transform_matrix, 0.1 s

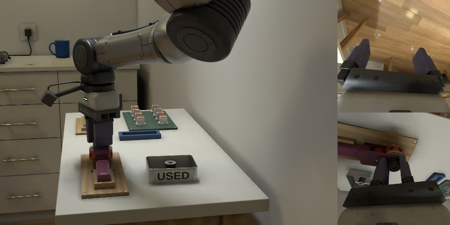R 352 -408 58, 0 0 -100, 97 23 0, 25. L 443 -68 212, 0 0 -100, 0 100 0, 94. Camera -576 -236 344, 92 -32 -24, -33 -94 1
right matrix: -0.230 0.973 0.000 0.352 0.973 0.230 -0.003 -0.408 -0.003 -0.001 -1.000 0.058; gripper: 0.025
left matrix: -1.000 0.000 0.000 0.443 0.000 1.000 0.000 -0.068 0.000 0.000 -1.000 0.212; gripper: 0.094

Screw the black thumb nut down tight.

right matrix: -0.217 0.976 0.000 0.352 0.976 0.217 -0.003 -0.408 -0.003 -0.001 -1.000 0.058; gripper: 0.042
left matrix: -1.000 0.000 0.000 0.444 0.000 1.000 0.000 -0.068 0.000 0.000 -1.000 0.212
